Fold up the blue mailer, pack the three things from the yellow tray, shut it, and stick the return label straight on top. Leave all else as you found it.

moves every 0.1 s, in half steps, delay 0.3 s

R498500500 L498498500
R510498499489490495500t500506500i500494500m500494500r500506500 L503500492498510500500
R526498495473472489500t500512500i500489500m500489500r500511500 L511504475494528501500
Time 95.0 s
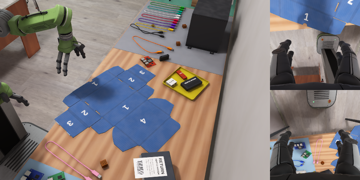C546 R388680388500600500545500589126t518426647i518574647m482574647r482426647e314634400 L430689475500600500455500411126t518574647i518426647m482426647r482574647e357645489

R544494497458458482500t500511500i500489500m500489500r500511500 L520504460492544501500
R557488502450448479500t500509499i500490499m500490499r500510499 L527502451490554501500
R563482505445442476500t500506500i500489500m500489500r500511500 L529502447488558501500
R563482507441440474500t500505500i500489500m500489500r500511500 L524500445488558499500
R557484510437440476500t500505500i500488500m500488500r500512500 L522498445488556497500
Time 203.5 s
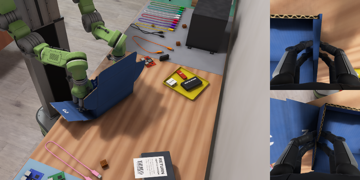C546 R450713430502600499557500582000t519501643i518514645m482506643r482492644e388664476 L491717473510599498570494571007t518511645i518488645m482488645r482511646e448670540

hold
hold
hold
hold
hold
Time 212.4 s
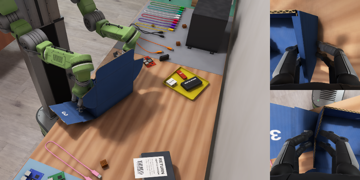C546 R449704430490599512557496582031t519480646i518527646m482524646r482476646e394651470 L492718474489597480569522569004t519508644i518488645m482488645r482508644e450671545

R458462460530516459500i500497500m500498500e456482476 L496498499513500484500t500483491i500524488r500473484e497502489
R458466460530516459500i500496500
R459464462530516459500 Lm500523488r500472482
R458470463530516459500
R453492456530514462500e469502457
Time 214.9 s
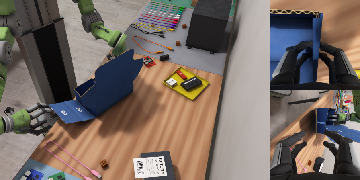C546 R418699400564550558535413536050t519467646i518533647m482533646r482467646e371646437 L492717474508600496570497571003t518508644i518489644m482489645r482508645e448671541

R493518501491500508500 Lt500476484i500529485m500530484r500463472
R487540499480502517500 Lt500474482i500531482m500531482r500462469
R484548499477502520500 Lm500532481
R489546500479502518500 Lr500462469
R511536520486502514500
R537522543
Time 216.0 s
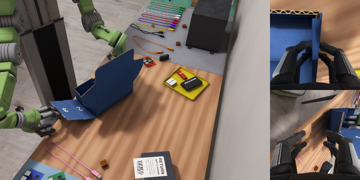C546 R422711405557566549547425547049t519467646i518533647m482533646r482467646e373657450 L492718474508600496570497571003t519508644i518489644m482489645r482508644e448671542

R561448564499500501500e513502552
R562458565494500506500i500501500e513508552
R562474565489500511500
R556498560483500514500
R548520551482500516500
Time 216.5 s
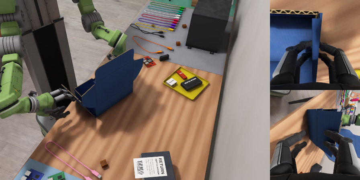C546 R438696421561558554541419541049t519467646i518532646m482533646r482467646e376655463 L492718474508600496570497571003t519508644i518489644m482489645r482508644e448671541

R532538535484502513500 Lt500474482i500531484m500531483r500461467
R520544523489502511500i500501501
R508532511
hold
Ri500498500
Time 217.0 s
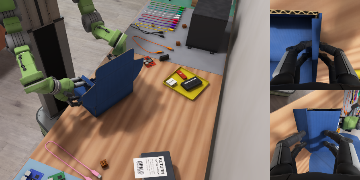C546 R450698433554572545551430551051t519467646i518534646m482533646r482467646e378659472 L492718474508600496570497571003t519508643i518489644m482489645r482508644e448671541

Ri500497500
R499500501497500500500t500502501i500496500m500498501r500502501
R501508504490500507500t500504500i500491499m500496500r500504500
R503518506482500516500t500505500i500489499m500495500r500505500
R504526507479500521500t499500500i500494499m500495500r500505500 Lr500461466
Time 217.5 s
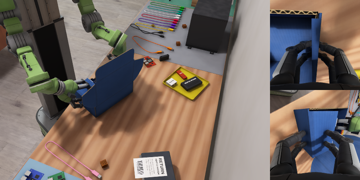C546 R451702434552574543553433552052t519467646i518536647m482533646r482467646e378661473 L492718474508600496570497571003t519508643i518489644m482489645r482508644e448671541

R503530506477502523500i500501499m500495500r500505500
R500532506474502523500t500506499i500493499m500493499r500507499
R501532504474500523500i500491498m500492498r500507498
R501532504476500521500
R501530504479500521500i500495499
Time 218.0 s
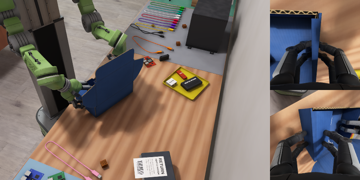C546 R451708435539587529562452562046t518470647i518532646m482528646r482473646e379662477 L492718474508600496570497571003t519508643i518489644m482489645r482508644e448671541

R501524504483500517500t500503499r500504499 Li500530485m500531484r500461465
R501516504489500511500t500507499i500494500m500492499r500508499
R500508503493500504500t500507498i500493499m500491498r500510498
Rt500508499i500491499m500490498r500511498
Rt500508498i500491498m500489497r500511497
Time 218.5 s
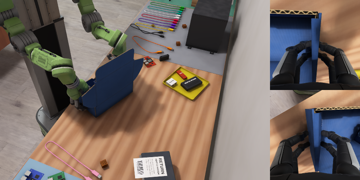C546 R451715435524596513568474569032t519476645i518524645m482523645r482478645e380664479 L492718474508600496570497571003t519507643i518489644m482489645r482507644e448671541

Rt500507499i500493498m500491498r500509498
Rt500504499i500497499m500494499r500505499
Rt500505499i500496499m500493499r500508499
R500504503504500499500t500511496i500487495m500484494r500517494
R499504501t500512496i500485495m500483494r500518494
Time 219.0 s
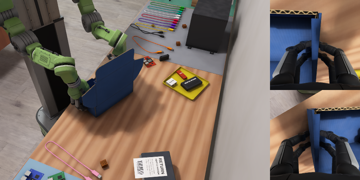C546 R451716434522597509569478569024t519480645i518519645m482519645r482481645e380664480 L492718474508600496570497571003t519507643i518489644m482489645r482507644e448671541

R497504500504500496500t500513495i500485494m500482493r500519493 Lt500474481m500530484r500460464
R496504499504500496500t500513495i500485494m500482493r500519492
R494504497507502496500t500513495i500483494m500480492r500520492
R493504496507500496500t500513495i500481493m500478491r500520492
R493504496506500494500t500514494i500480492m500477490r500521491
R493504496506500494500t500514494i500478491m500475489r500521491
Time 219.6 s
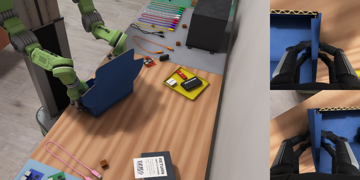C546 R450716434524596512568475569020t519482645i518519645m482518645r482483644e380664479 L492717474508600496570498571003t519507643i518489644m482489645r482507644e448671541

R493504496510500496500t500514494i500478490m500475488r500521490
R493504496513498499500m500476489r500521490
Rt500513494r500520490
Rr500519491
Rt500512494i500484492m500479490r500520490
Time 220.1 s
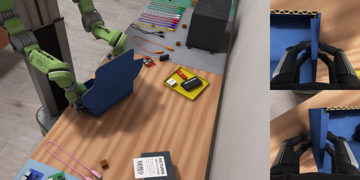C546 R449717433527594518567468567006t519488643i518510642m482511642r482489642e380664477 L492718474508600496570498571003t519507643i518489644m482489645r482507644e448671541

Ri500483491m500478489r500521489
Rt500513493i500481490m500477488r500522488
Rt500514493m500476488r500523488
R497500500504500499500t500515492i500479489m500475486r500524487 Li500530486m500530485r500460463
R497500500511500492500t500512494i500482491m500478489r500521490
R496500499516500484500t500510495i500485493m500481491r500517492
R496502499518500482500t500508496i500487494m500483492r500515494
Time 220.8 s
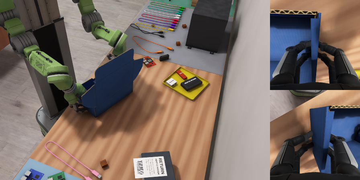C546 R449717433528594520566466567005t519489642i518510642m482511642r482490642e380664477 L492717474508600496570498571003t519507643i518488645m482488645r482507644e448671541

R497506500518500484500t500507497i500488494r500514494
R499512501513500490500t500506497m500483491r500512495
R499518501t500505498i500488494m500483491r500511496
R500522503t500504499r500509498
R501526504t500502499r500507499
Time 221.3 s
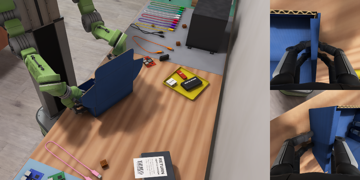C546 R449717432539587531561450561007t519490642i518512644m482513644r482490641e379664475 L492717474508600496570498571003t519507643i518488645m482488645r482507644e448671541

R501528504t500503499m500483493r500509498
R501530504t500502499
Rm500484493
Rt500501500
Rr500508498
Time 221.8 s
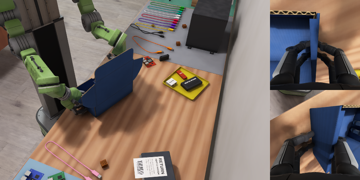C546 R449718432540586531561449561006t519492641i518514643m482515644r482491640e379665474 L491717474508600496570498571003t519507643i518488645m482488645r482507644e448671541

hold
R500524506t500504499i500482492m500479491r500512496 Lt500475482i500529486r500461464
R500510506501498504500t500509496i500475487m500472485r500519491 Lt500476483i500528487m500528487r500462466
R500498506499498507500i500474487m500471485 Li500527488m500527487r500463467
R501494507489500514500t500510496r500521490 L500500500
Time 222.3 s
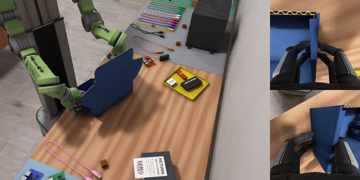C546 R449718432540586531561450561006t519492640i518514643m482515644r482492640e379665474 L491717475508600496570498571003t519507643i518488645m482488645r482507644e448671541

R501494507479500518500r500521489 L499496501t500477484i500526489m500526488r500464469
R507494507473500521500t500511495i500477487m500474486r500522488 L500496503
R513494504474500523500t500512494m500476487 L506496503
R521494499474500523500i500479488r500523487 L514498500
R528496494472500523500t500513493i500480489m500478488 L521498496501498499500
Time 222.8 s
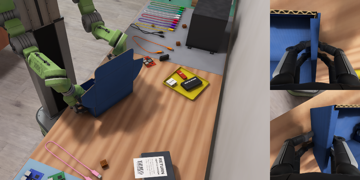C546 R449718432529594521566465567004t519491642i518511643m482511643r482491642e380664476 L492717474508600496570498571003t519507643i518488645m482488645r482507644e448671542

R530496493472500523500 L524498496t500478485m500525489r500465470
R528494494473498521500 L521498499
R521494496483498514500t500514492i500482491m500480490r500524486 L516498499500498497500
R513498499 L510500501
L504498501
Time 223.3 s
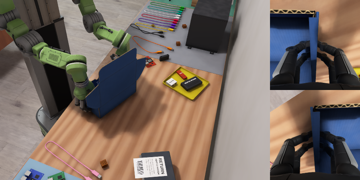C546 R455717430508600497570497572004t519490642i518510642m482510642r482491642e386663477 L496717473508600496570497572003t519507643i518488645m482488645r482507644e450670539

hold
Rt499515491i500483492m500481491r500525484
L499500501
B501499501
B505494507
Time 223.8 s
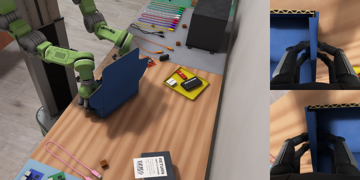C546 R457717430503600492569504572003t519490642i518509641m482510642r482490643e391662477 L499717473508600496569497572003t519506643i518487646m482488645r482507644e452670538

Rt500515491i500484493m500482492 B512485517
B522474530
R497502491 B530465540
B537458548
Rr500526483 B540455552
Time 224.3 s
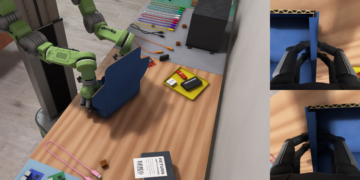C546 R461716428504600491567504575004t518490642i518510641m482510642r482490643e392662473 L500716473508600495567498575003t519506643i518487646m482488645r482507644e451670536

B542454554
B539456552
Rt500516490m500483493 B535461546
B528468538
Ri500485494r500526482 B520477527
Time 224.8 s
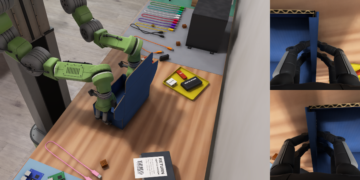C546 R480717411505600493552503585004t518490642i518510642m482510642r482491642e404662446 L511717462509600498552497586003t519506643i518487646m482488645r482507644e451670519

B510488515
hold
hold
hold
hold
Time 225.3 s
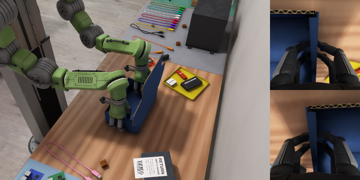C546 R493717405506600494542503590004t518490642i518510642m482510642r482491642e414662429 L518717459509600499542497591003t519506643i518487646m482488645r482507644e452670507

hold
hold
Rt500516490m500484494r500527481
hold
hold
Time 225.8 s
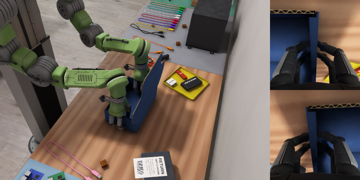C546 R492717406506600493543503590004t518490642i518510642m482510642r482491642e414662429 L518717460509600499542497590003t519507643i518487646m482488645r482507644e452670507

hold
R498502501500500500500i500486495m500485494r500526481 L498498501500500500500t499483490i500521492m500519493r500471480
R500506500t500515490i500488496m500486495r500525482 L500496500t500494497i500507498m500507498r500489494
R500506500t500515491i500489497m500487496r500524483 L500494500t500501500i500500501m500500501r500501500
R498502501t500514491m500488496 L498494501i500499500m500499500
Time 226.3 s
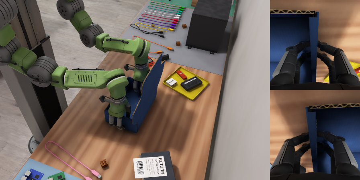C546 R492717406506600493543503590004t518490642i518510642m482510642r482491642e414662429 L518717460509600498542497591003t519507643i518487646m482488645r482507644e452670507

Rr500523484 L497492499t500501499i500498499m500499499r500501499
Rt500513492 L498486501t500501499i500498499m500498499r500501499
Rm500487496r500522485 L498454501t500506501i500494500m500494500r500507500
L500422504t500516502i500489500m500487500r500516501
L510408515499506498500t500521503i500484501m500483501r500520502
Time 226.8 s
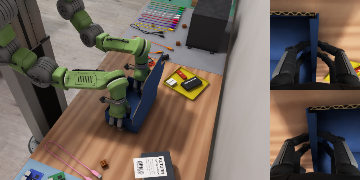C546 R493718406506600494543503590004t519491641i518511643m482512643r482492642e414662429 L518715460509600499542497591009t519510643i518485646m482486646r482510644e452669507

L524414530496512497500t500522502i500482501m500482501r500521502
L545440551493522495500t500520501i500481500m500482500r500520501
L564468571491532491500t500519501i500481500m500481500r500519501
L573484580490536489500t499518500i500481500m500481500r500519500
L577486578489534487500t499518500i500481500m500481500r500519500
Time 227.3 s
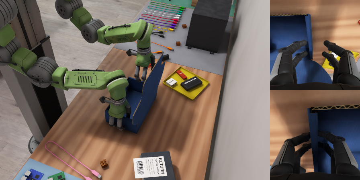C546 R492718406506600494543503590004t519491641i518511643m482512644r482492641e414662429 L522696464511599496548499588052t519534646i518467647m482467647r482533646e455663507

L582492566490532489500t500514500i500485500m500485500r500516500
L590500547491530491500t500508500
L597510519496522496500
L600520495500516496500
L603524482501512497500
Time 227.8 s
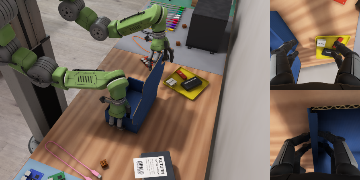C546 R492718406506600494543503590004t519491641i518512643m482512644r482492641e414662429 L543692482516597482573501569107t518562647i518439647m482439647r482561647e464663514

L601524479501510497500
L595520480501510497500
L580518481500508496500
L546508489500504496500
L513502494
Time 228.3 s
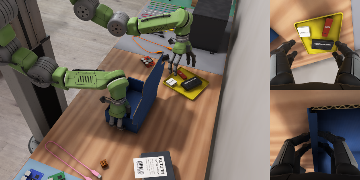C546 R493718406506600494543503590004t519491641i518511643m482512644r482492641e414662429 L573699480513597478582502557110t518563647i518437647m482437647r482563647e490652511

hold
hold
hold
L497498499500500500500
hold
